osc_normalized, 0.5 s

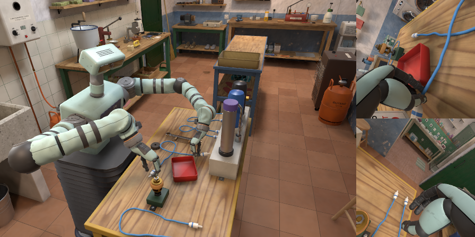R 473 -317 1073, 0 0 -100, 97 -26 0, 23, tips 13 22 104, 18 57 105, 3 57 105. L 559 34 900, 22 -10 -97, 43 90 0, 0, tips 16 -35 104, 21 -51 107, 4 -43 105. Base. Camera 772 -902 1662, -27 82 -50, 95 31 -2

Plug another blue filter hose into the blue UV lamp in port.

[0.000, 0.000, 0.000, 0.000, 0.000, 0.000, 0.44, 0.000, 0.000, 0.000, 0.000, 0.000, 0.000, 0.000, 0.000, 0.000, 0.072, -0.056, -0.028, 0.000, 0.000, 0.000, 1.00, 0.000, 0.000, 0.000, 0.000, 0.000, 0.000, 0.000, 0.000, 0.000, 0.000, 0.000, 0.000]
